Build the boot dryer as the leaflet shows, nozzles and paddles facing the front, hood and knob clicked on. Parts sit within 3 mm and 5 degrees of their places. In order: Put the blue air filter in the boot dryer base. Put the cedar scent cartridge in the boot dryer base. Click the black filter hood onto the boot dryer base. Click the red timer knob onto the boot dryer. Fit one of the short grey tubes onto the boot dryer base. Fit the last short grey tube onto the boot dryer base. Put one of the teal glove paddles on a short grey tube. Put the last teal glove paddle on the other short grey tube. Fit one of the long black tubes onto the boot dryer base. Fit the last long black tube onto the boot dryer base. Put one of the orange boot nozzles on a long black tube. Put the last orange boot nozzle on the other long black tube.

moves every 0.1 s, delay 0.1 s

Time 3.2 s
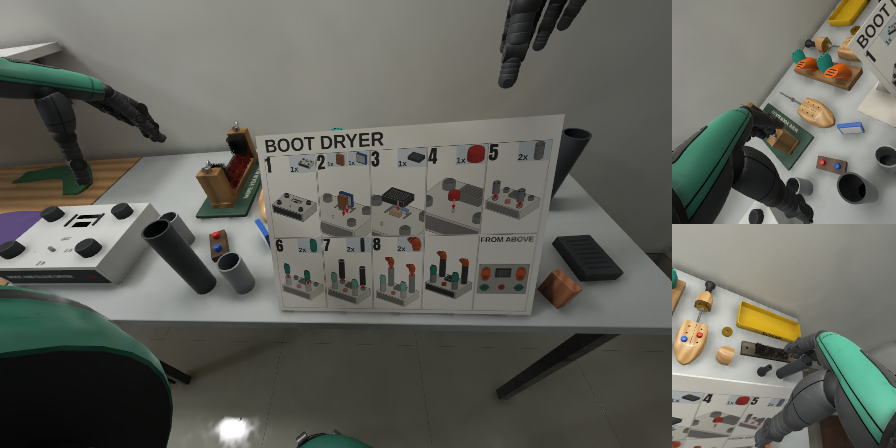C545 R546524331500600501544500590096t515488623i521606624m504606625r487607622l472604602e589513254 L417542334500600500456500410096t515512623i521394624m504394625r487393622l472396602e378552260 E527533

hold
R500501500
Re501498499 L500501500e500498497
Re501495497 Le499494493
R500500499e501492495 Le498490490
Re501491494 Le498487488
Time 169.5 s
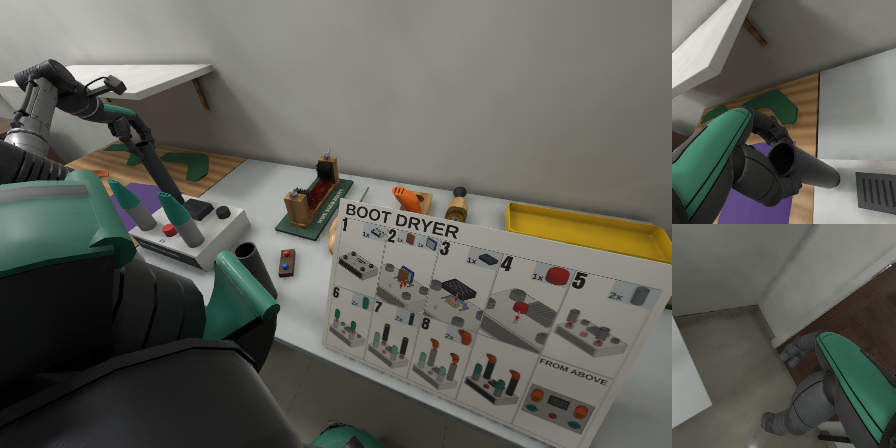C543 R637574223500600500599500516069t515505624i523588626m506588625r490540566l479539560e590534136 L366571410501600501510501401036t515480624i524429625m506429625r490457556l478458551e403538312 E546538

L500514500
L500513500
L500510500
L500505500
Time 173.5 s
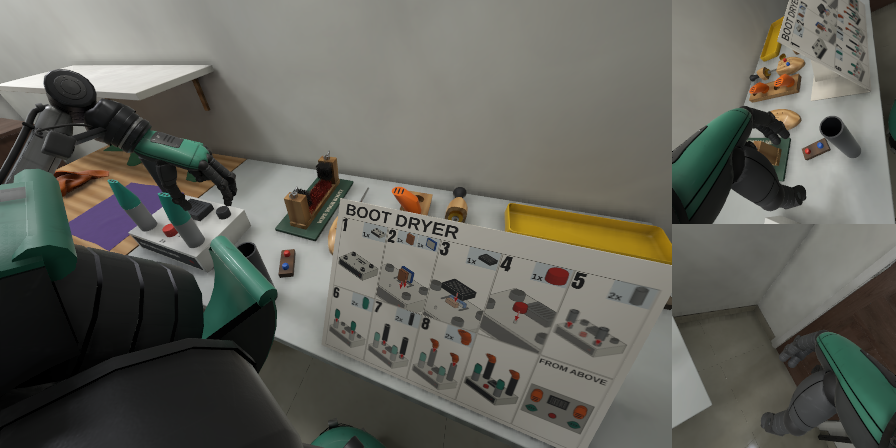C543 R638575223500600500599500516069t515505624i523588626m506588625r490540566l479539560e590534136 L435572344499600501400499492062t515492624i524415626m507415626r490460566l478461560e392561274 E546538

L530515472499520499500e496492490
L525518476499519499500e496490493
L521518480499518499500
L514517487499514499500
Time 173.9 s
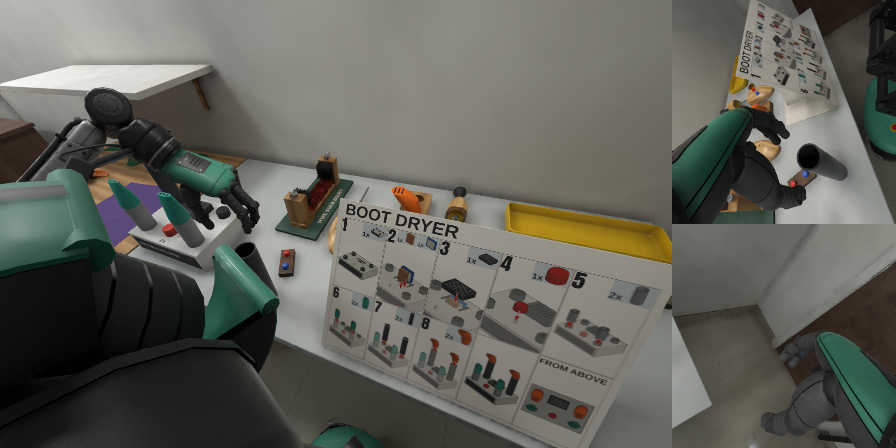C543 R637574223500600500599500516069t515505624i523588626m506588625r490540566l479539560e590534136 L446578334500600500402499519062t515492624i524415626m507415626r490460566l478461560e390557271 E546538

L507512494499509499500
L502507498
hold
hold
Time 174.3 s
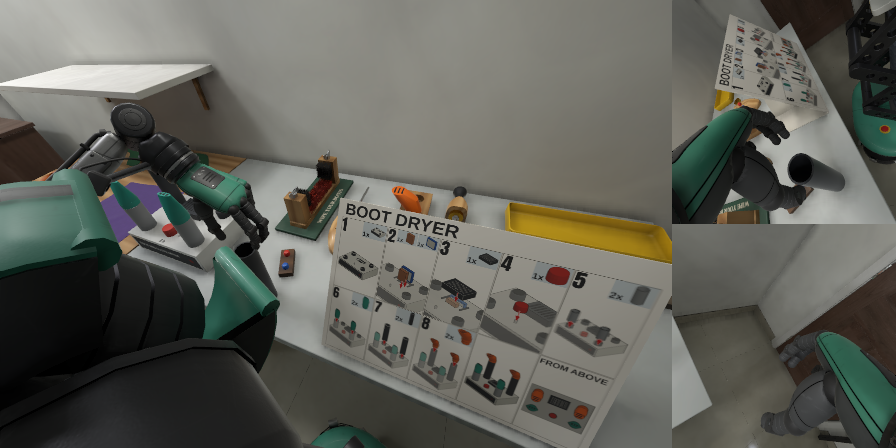C543 R637574223500600500599500516069t515505624i523588626m506588625r490540566l479539560e590534136 L448582332500600499404500527062t515492624i524415626m507415626r490460566l478461560e390557271 E546538

hold
L499505501501500500500
L498512502t500497500i500502500m500503500
L498522502t500495500i500504500m500505500
L498528501i500504500m500505500
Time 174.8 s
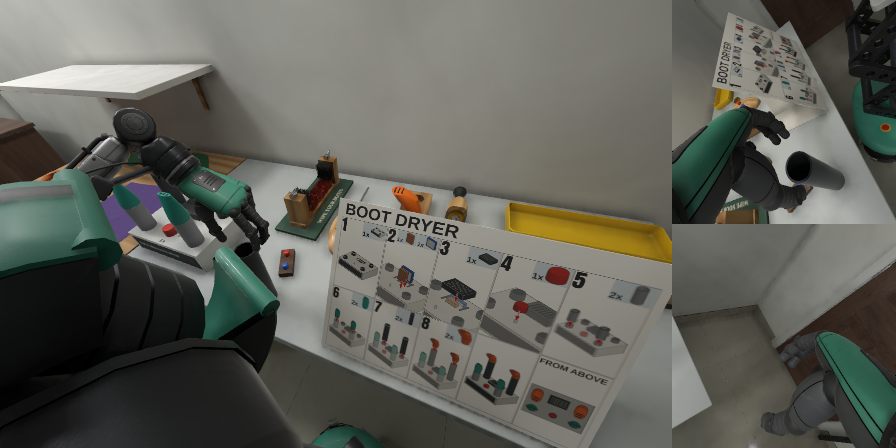C543 R637574223500600500599500516069t515505624i523588626m506588625r490540566l479539560e590534136 L447585333500600500404500527060t515491624i524416626m507416626r490460566l478461560e390558270 E546538

L499525500t500496500i500505500m500505500e498494494
L499517500t500496500i500505500m500506500e497490496
L500508500t500496500i500505500m500506500
Lt500496500i500505500m500506500
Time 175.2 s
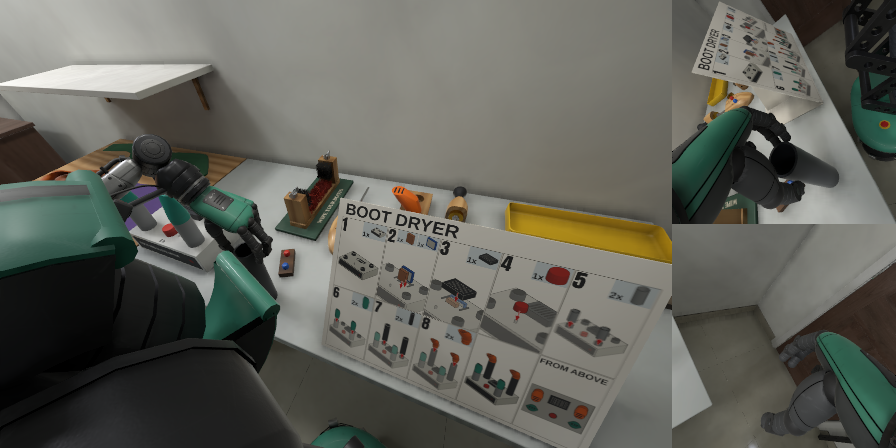C543 R637575223500600500599500516069t515505624i523588626m506588625r490540566l479539560e590534136 L447595333500600500404500527048t515485624i524422626m507423626r490460566l478461560e389556268 E546538

Lt500496500i500505500m500506500
Lt500496500i500506500m500506500
Lt500501500i500506500m500501500
Li500506500m500500499
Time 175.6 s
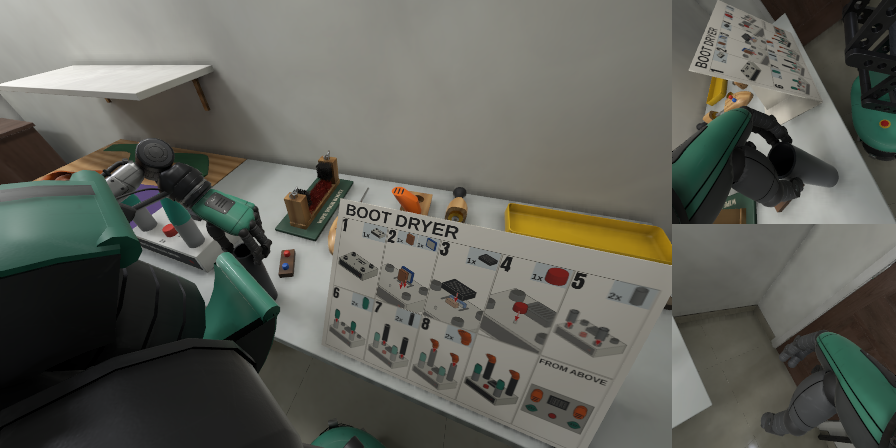C543 R638575223500600500599500516069t515505624i523588626m506588625r490540566l479539560e590534136 L447595333500600500404500527040t515483625i524428626m507428626r490460566l478461560e389556268 E546538

Lt500494499i500503499m500504498
Lt501480496i499506498m499510497r500500498l501499498
L500499500t501481497m500509498r500500497
L500494500t502481496i499508498m500509497l501499497
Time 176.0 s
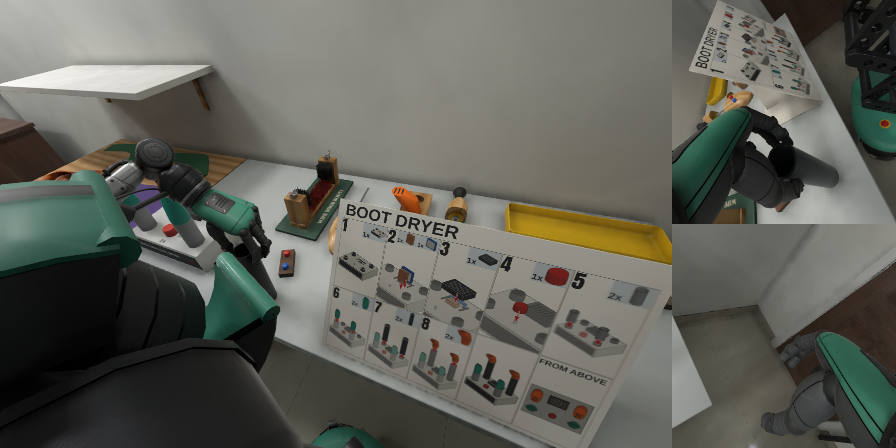C543 R638575223500600500599500516069t515505624i523588626m506588625r490540566l479539560e590534136 L447595333500600500404500527037t515482624i524430625m506430625r490460565l479461559e389556268 E546538

L500485500t502479496i499510498m500511497r500500497
L499472501t502477495m499512496r500500497l500500498
L498461503l500500498
L494454508500498501500t502474494i498512497m500513496r500500497l500500498e499494514
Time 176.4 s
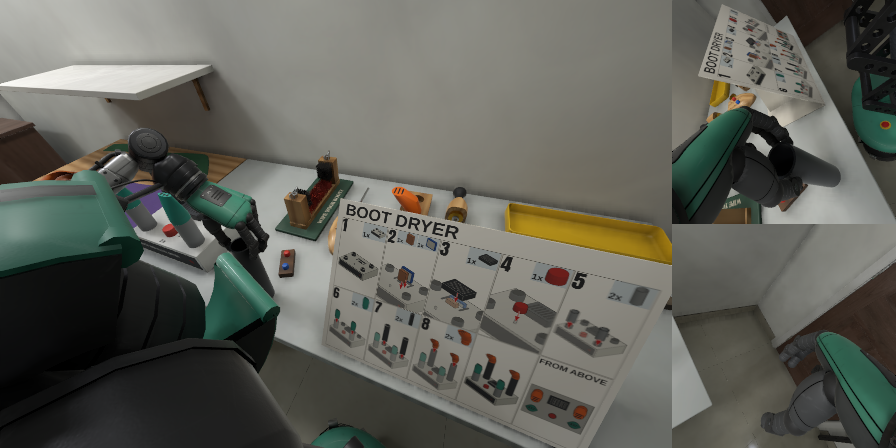C543 R638575223500600500599500516069t515505624i523588626m506588625r490540566l479539560e590534136 L447587333500600500404500527036t515481624i524430625m506430625r490460561l479460556e389554270 E546538

L490452515500497501500t502471492i498514496m500515495l500499498e500495520
L484457524500496500500t502469491i498515496m500516494r500499497l500499498
L479464532500494500500l500499498
L475475538500493500500r499499498l500499498
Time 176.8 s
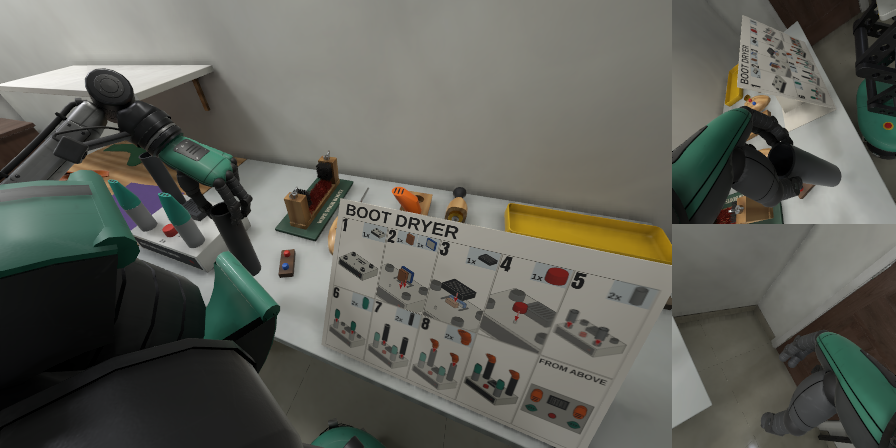C543 R638575223500600500599500516069t515505624i523588626m506588625r490540566l479539560e590534136 L440567343500600501402500521036t515481624i524430625m506430625r491459558l479459553e389550280 E546538

L472484541500492500500t503469491r499499498
L471492544500492501500e504480524
L470498545500492501500e505479525
L470502546500492501500e508486526
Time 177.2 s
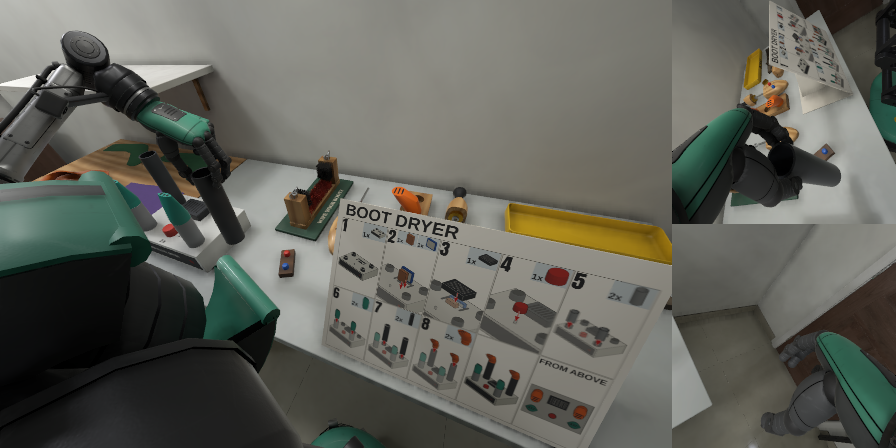C543 R638575223500600500599500516069t515505624i523588626m506588625r490540566l479539560e590534136 L431562358500600500401500512036t515481624i524430625m506430625r490458556l478458551e391543290 E546538

L470505545501491501500
L470506545501491501500
L470507544501492501500
L471508542501492501500
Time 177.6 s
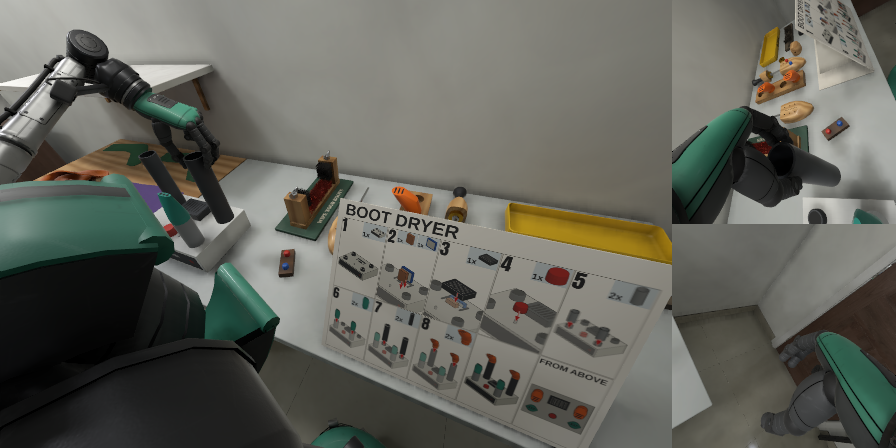C543 R637575223500600500599500516069t515505624i523588626m506588625r490540566l479539560e590534136 L418564376501600500400501499036t515481624i524430625m506430625r490458556l478458551e396539303 E546538

L474510538501493501500
L482510527501495501500
L489509515501497502500
L494506506
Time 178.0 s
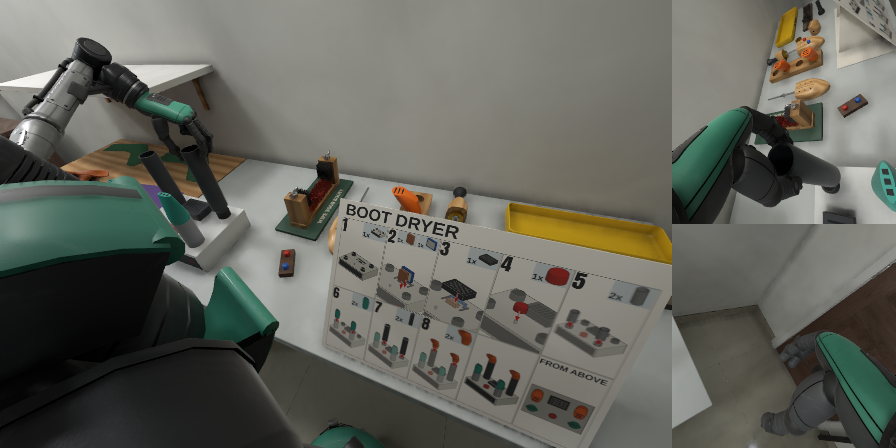C543 R637575223500600500599500516069t515505624i523588626m506588625r490540566l479539560e590534136 L410568390501600500400501491036t515481624i524430625m506430625r490458556l478458551e403536313 E546538

hold
hold
hold
L500501500501500500500
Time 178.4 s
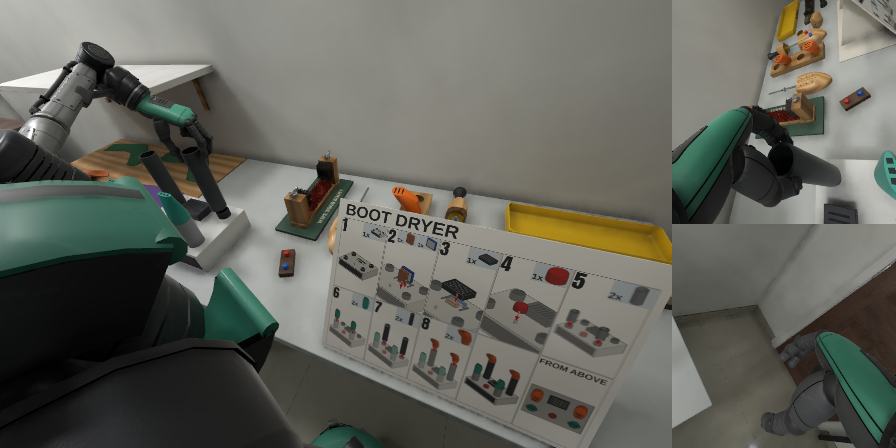C543 R638575223500600500599500516069t515505624i523588626m506588625r490540566l479539560e590534136 L409568391500600501400500490036t515481624i524430625m506430625r490458556l478458551e404535313 E546538

L500503500
L501504500502500500500
L501505500
L500506500
